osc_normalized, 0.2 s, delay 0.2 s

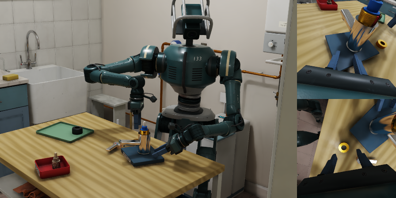R 372 -178 105, 6 4 -100, 99 12 6, 61. L 522 -44 36, 8 -84 -54, -100 -9 0, 40. Base. Camera 2095 343 753, -93 -25 -28, -27 96 2

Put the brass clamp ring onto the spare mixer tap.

[-0.010, -0.008, -0.091, -0.016, 0.021, 0.083, -0.11, 0.000, 0.000, 0.000, 0.000, 0.000, 0.000, 0.26, 0.000, 0.000, 0.000]
